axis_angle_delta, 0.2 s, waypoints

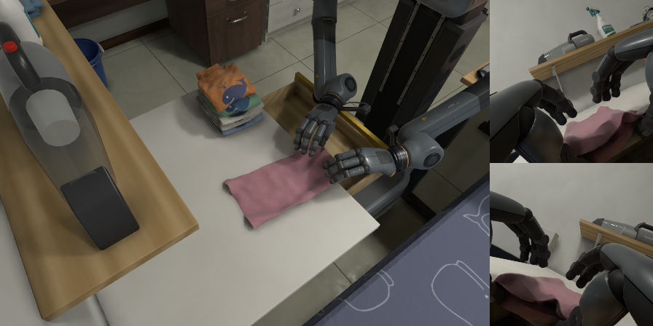R 410 84 770, 66 39 -65, 66 11 74, 59, tips 17 9 124, 27 85 125, 6 84 125, -16 83 121. L 407 165 769, 66 -38 -64, -66 11 -74, 59, tips 17 -8 124, 27 -83 125, 6 -84 125, -16 -82 121. Base. Camera 879 423 1496, -34 -47 -82, -81 58 0

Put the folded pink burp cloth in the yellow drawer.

right position: -0.1 0.0 0.3; gripper: 5.0; thumb: 0.0 0.6 0.0; index: 0.0 -0.5 0.0; middle: 0.0 -0.3 0.0; ring: 0.0 -0.4 0.0
left position: -0.1 0.0 0.2; gripper: 4.7; thumb: 0.0 -0.9 -0.1; index: 0.0 0.6 -0.1; middle: 0.0 0.5 0.0; ring: 0.1 0.6 0.0
base: 0.0 0.0 0.0
